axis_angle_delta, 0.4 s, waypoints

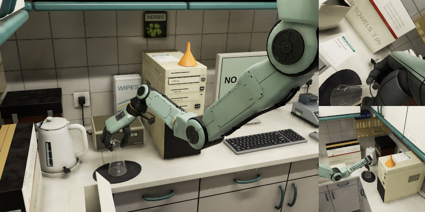R 726 -225 136, 20 -16 -97, 65 76 0, 28, tips 20 33 148, 30 80 150, 8 79 150, -14 51 67. Camera 60 656 758, 43 -82 -38, -88 -47 1

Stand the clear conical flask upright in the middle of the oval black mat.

position: 0.0 0.0 -0.2; gripper: 3.1; thumb: 0.0 -0.1 0.0; index: 0.0 0.1 0.0; middle: 0.0 0.1 0.0; ring: 0.0 -0.1 0.1
